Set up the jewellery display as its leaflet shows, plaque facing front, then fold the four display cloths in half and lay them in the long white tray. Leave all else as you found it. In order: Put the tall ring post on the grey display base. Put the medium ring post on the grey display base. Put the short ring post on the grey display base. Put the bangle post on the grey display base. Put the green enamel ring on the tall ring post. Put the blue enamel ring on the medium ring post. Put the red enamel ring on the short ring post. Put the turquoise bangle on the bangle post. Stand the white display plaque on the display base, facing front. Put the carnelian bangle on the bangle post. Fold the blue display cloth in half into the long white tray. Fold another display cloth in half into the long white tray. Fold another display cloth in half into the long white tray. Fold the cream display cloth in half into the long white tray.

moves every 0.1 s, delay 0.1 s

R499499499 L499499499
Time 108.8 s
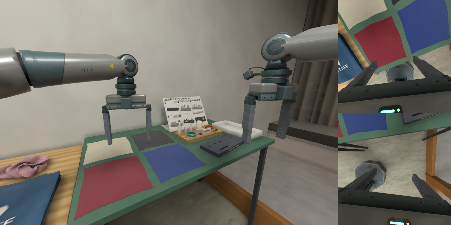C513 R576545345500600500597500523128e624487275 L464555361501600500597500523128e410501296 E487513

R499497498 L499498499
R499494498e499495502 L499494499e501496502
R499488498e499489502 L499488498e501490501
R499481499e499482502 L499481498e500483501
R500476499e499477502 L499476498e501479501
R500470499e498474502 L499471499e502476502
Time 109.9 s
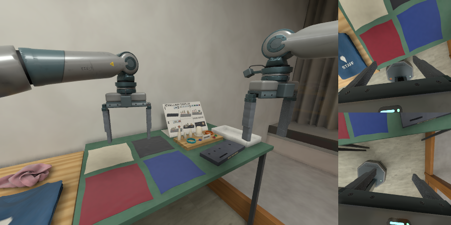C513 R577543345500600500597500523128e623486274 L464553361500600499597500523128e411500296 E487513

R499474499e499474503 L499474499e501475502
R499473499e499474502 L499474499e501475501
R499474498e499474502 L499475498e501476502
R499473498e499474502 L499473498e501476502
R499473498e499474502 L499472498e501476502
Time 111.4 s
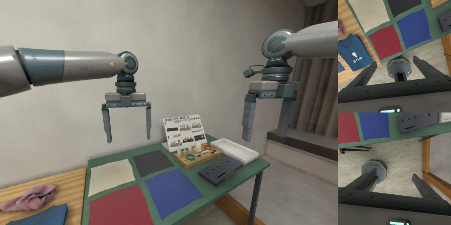C513 R577543345500600500597500523128e623486274 L464553361501600499597500523128e410500296 E487513

R499487498e501484503 L499487498e500486502
hold
hold
hold
B500499500
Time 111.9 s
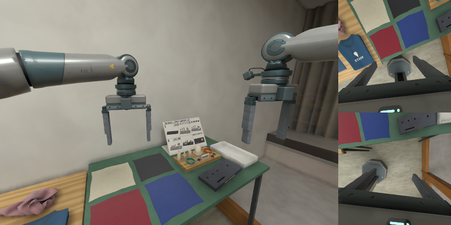C513 R576545345500600500597500523128e624487275 L463555361500600499597500523128e410501296 E487513

B502495502
L500499498 B506488505
B511480508
B515472510
B519464513
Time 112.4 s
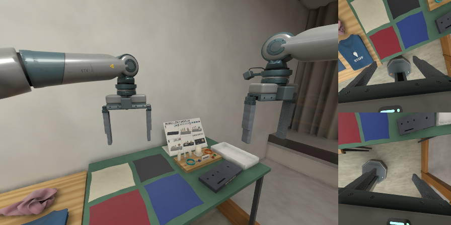C513 R577545345500600500597500523128e626487278 L464555361501600500597499523128e412502298 E487513

B522457516
B525451518
B528447519
B530443521
B532439523
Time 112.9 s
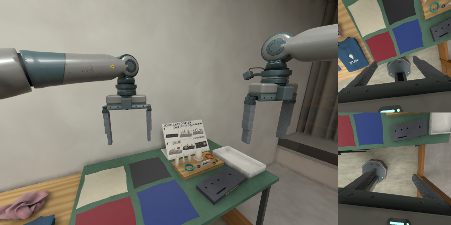C513 R577545345500600500597500523128e624487275 L464555361501600500597500523128e410502297 E487513

B534436524
B535434525
B535434525
B535434525
B534436524
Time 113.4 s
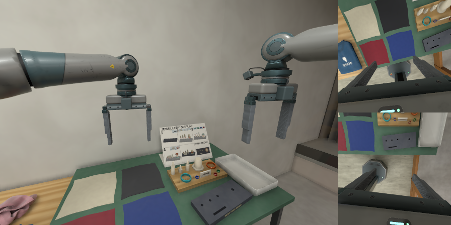C513 R577545345500600500597500523128e623487275 L464555361500600499597500523128e410501296 E487513

B533438523
B531441522
B529445520
B526450518
B523456516
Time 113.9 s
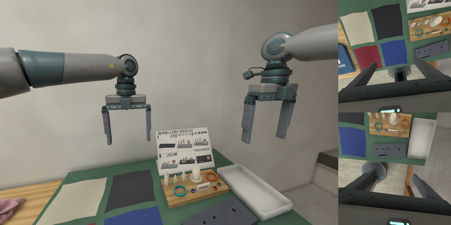C513 R576545345500600500597500523128e623487274 L463555361500600499597500523128e409501295 E487513

B519463514
B515470512
B512477509
B508484506
hold
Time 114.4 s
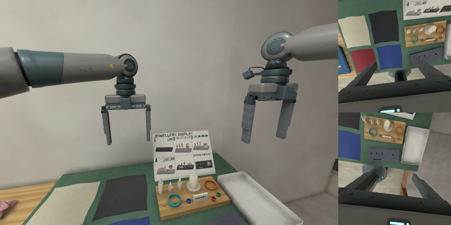C513 R576545345500600500597500523128e623487274 L463555361500600499597500523128e409501295 E487513

hold
hold
hold
hold
hold
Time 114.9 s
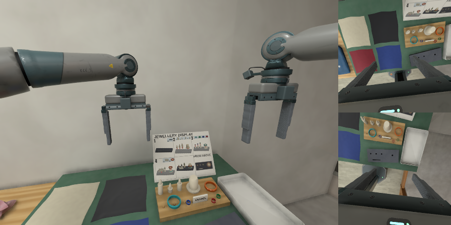C513 R576545345500600500597500523128e624487275 L463554361501600500597499523128e410501296 E487513

hold
hold
hold
E500501
E497514
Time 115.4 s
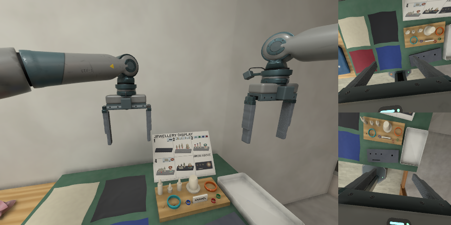C513 R576545345500600500597500523128e624487274 L464555361500600499597500523128e410501296 E487513

L500500499 E491542
R500500499 E483575
E478599
E477603
E481584
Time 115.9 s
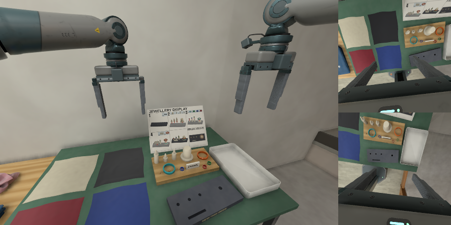C526 R570540349500600500596500528128e621482281 L457549359500600499596500528128e407496291 E484526

hold
hold
hold
hold
hold
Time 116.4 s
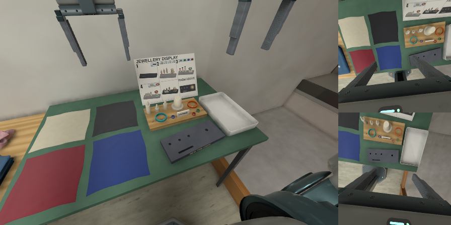C543 R562533355500600500594500535128e617475291 L448543358501600500594500535128e402490287 E480543

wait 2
B500503500
B500513500
B500529500
R495497497 B500545499
B500553500
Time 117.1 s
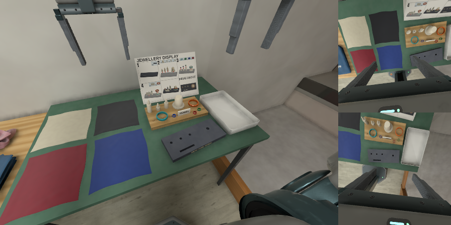C543 R561534355499600499594501535128e614475290 L447543358500600499594500535128e400489286 E480543

B500553500
B500544500
B500529500
hold
hold
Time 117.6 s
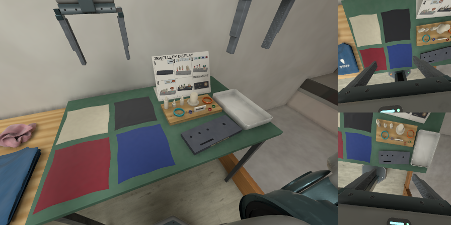C543 R562532356501600500594499535128e620475292 L449543358502600500594499535128e405490288 E480543

hold
hold
hold
hold
hold
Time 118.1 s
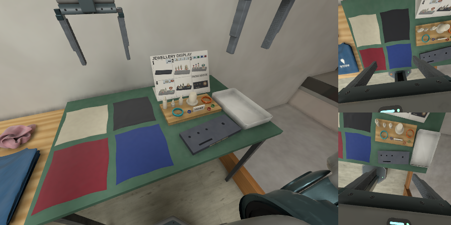C543 R562533356499600500594501535128e616475291 L448543358500600499594500535128e402489287 E480543

hold
hold
hold
hold
hold
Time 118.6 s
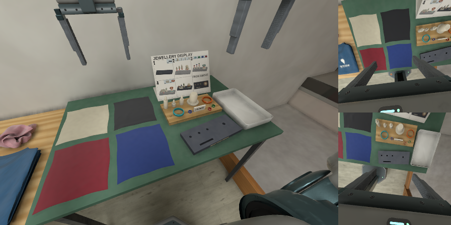C543 R562533356500600500594500535128e617475291 L448543358500600499594500535128e402489287 E480543

hold
R500499498
R502500499500501501500
R505501499500502501500
R507502499501503502500
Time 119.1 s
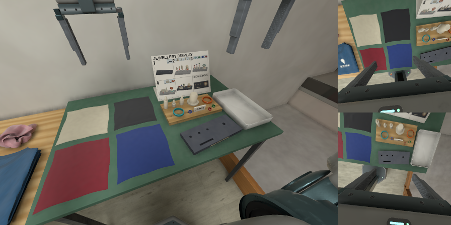C543 R562533356500600500594500535128e618476291 L448543358501600500594500535128e403489287 E480543

R510502499501504502500
R513504499501505504500
R516506499501506505500e516511493
R519508499501508506500
R521510499502509506500
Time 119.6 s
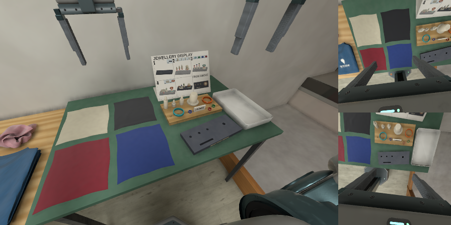C543 R568535356494600501596506528128e625480288 L448543358501600500594500535128e403489287 E480543

R522513499501510507500 L500499498
R522516499501510508500e526523490
R521519499501510509500
R520521499500510509500
R518525499500510510500
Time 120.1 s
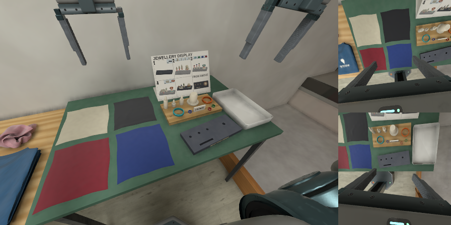C543 R577542356482598504598517513128e637492283 L448543358501600499594500535128e402490287 E480543

R516528499499510511500e528538493
R512531499499510511500
R509532499498510511500
R505534499497508511500
R501535500497507511500e521549504
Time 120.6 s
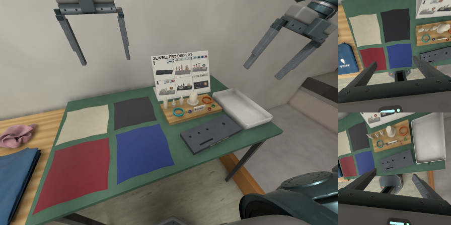C543 R583554357469595506595532500128e646505280 L448543358501600499594500535128e402490287 E480543

R498536501497505511500e519551506
R494536501497504509500e515551510
R492536501496503508500e512549511
R490535501496501506500e508547515
R487534501496500505500e505547518
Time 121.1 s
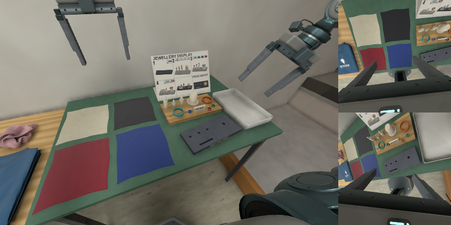C543 R582570358454589505588546490128e654527282 L448543358501600499594500535128e402490287 E480543

R485533502496498504500e501546523
R482532502496497503500e498542525
R480530503497495502500e495539528
R477528504497494500500
R473526504498493499500
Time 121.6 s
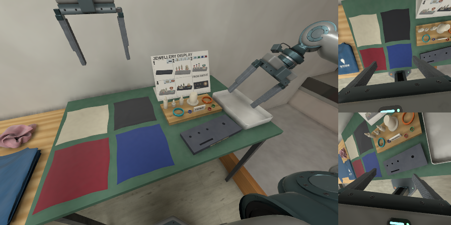C543 R575586359448586497585551490128e654547292 L448543358501600500594500535128e402490287 E480543

R470524504498493498500e486528535 Le502501502
R469521504499492498500
R467518504500491497500
R465517505500490496500e478515540 Le502502503
R468514505501491494500e478509537
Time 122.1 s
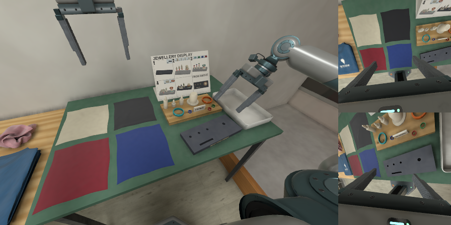C543 R564595361451587490587549498128e649556304 L448543358500600500594500535128e402489287 E480543

R471510506502491494500e477502536
R473508505503491493500e476501534
R476506505503491492500e476497533
R478504506503492491500e476493531
R481502507504492491500e477490529
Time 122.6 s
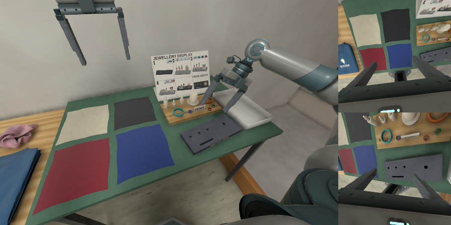C543 R552601364461591486591540511128e640558319 L448543358501600500594500535128e402490287 E480543

R484499508505493490500e477488527
R486498507505493490500e478486524 Le503502503
R488496508505494490500e479483521
R490496508505494491500e480484519
R492495508505495491500e481484517
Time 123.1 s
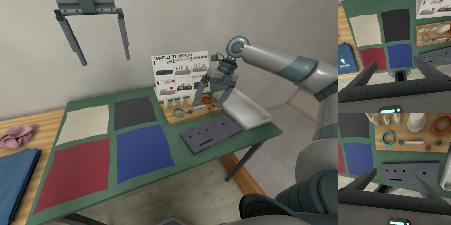C543 R545601368476596488594526524128e630553329 L448543358501600499594500535128e402489287 E480543

R494494508505495491500e482482515
R496493507505496491500e483481513
R496493507505496492500e485483511
R497492506505497493500e485484510
R498493506504498493500e487488509
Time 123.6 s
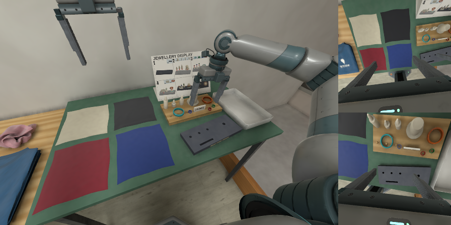C543 R542599372490599494594511532128e623545335 L448543358501600500594500535128e402489287 E480543

R499493504503498494500e489488507
R499494503503498495500e490490506
R499495503e493493504
R499496502502499497500e495494503
hold
